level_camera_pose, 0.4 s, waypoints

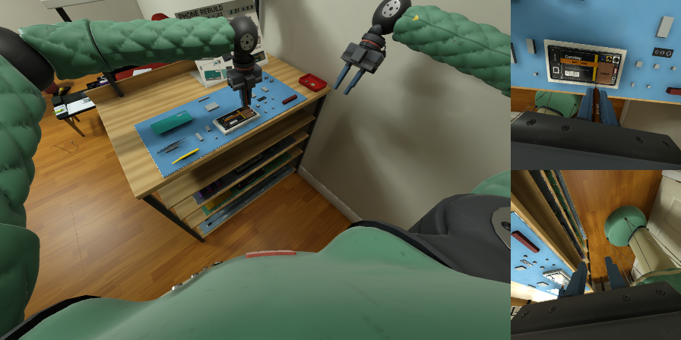R 305 343 573, -39 87 -31, 62 0 -79, 34. L -36 399 574, 0 100 1, 85 0 53, 12. Base. Camera 500, 0 83 55, 100 0 0
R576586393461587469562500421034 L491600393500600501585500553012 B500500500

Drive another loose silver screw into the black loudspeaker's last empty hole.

L479600385500600500538500592000
